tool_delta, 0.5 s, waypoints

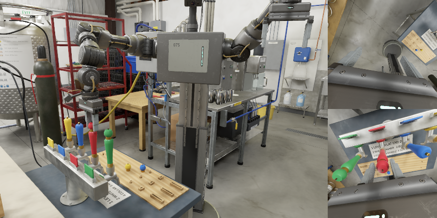R -293 322 893, 0 100 0, -73 0 69, 42. L 392 -16 773, 0 100 0, -95 0 31, 110. Base. Camera 655, 0 26 97, 100 -1 0

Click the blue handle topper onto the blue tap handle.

R478506460500501499505 L500500500 B499500499
